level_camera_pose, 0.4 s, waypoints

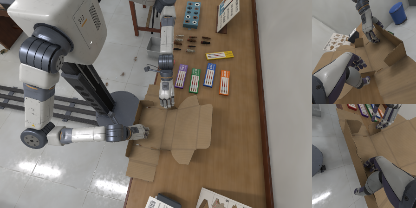R -134 852 216, -14 99 -8, 87 16 46, 80, tips 15 0 125, 21 91 125, 4 99 124, -13 88 122, -28 89 109. L 30 792 385, 15 98 -14, 16 12 98, 33, tips 16 -25 124, 21 -71 125, 4 -73 125, -12 -73 122, -28 -74 109. Base. Camera 1676, -3 90 42, 100 3 0
R466713304486599492587516546080t500500500i500500500m500500500r500500500l500500500 L507698346515598486516512598033t500500500i500500500m500500500r500500500l500500500 B500500500

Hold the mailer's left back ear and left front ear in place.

R465715304483598492587519546078t500499500i500499500m501496501 L509706345515598486516512598028t500499500i500503500m500503501r500505500l500505500
